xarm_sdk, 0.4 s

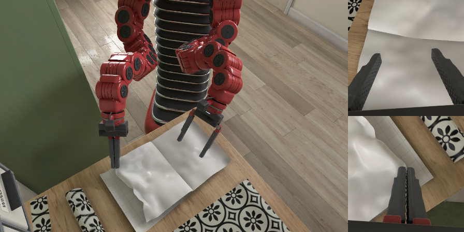R 760 -90 871, 64 10 -77, 19 -98 3, 2. L 654 135 877, 60 -33 -73, -48 -88 0, 80. Camera 1039 149 1595, -56 -11 -82, -19 98 0
right.set_servo_cartesian([760.3, -89.9, 871.1, 177.9, -40.0, 12.4])
right.set_gripper_position(16)
left.set_servo_cartesian([653.6, 135.1, 877.5, -180.0, -43.5, -28.9])
left.set_gripper_position(850)

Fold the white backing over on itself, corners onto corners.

right.set_servo_cartesian([757.4, -88.8, 879.9, 177.0, -40.0, 13.8])
right.set_gripper_position(0)
left.set_servo_cartesian([662.9, 104.6, 844.2, -180.0, -43.4, -32.2])
